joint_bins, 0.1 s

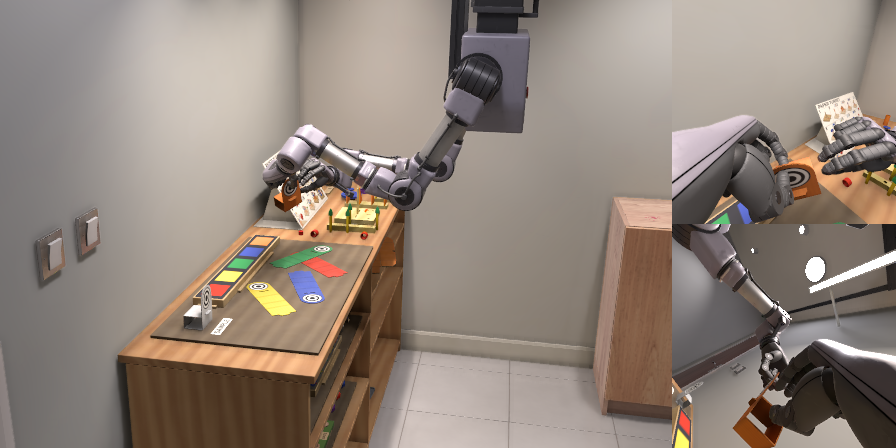R joints 14 1 82 104 -68 -110, 550 -7 226, 53 78 -33, -12 46 88, 18, tips 15 30 124, 22 63 125, 5 63 125, -11 40 66, -27 38 59. L joints 24 -6 96 40 -85 -3, 575 67 245, -13 -59 -80, -91 39 -14, 0, tips 15 -38 108, 21 -50 110, 5 -45 63, -12 -42 56, -28 -40 51. Torso joints 686. Base. Camera -30 2246 853, 20 -93 -31, -98 -21 0

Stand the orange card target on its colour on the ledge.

128 128 128 128 128 128 50 128 128 128 128 128 128 128 128 128 128 128 128 128 128 128 128 128 128 128 128 128 0 128 128 128 128 128 127 128 128 128 128 128 128 128 128 128 128 128 120 128
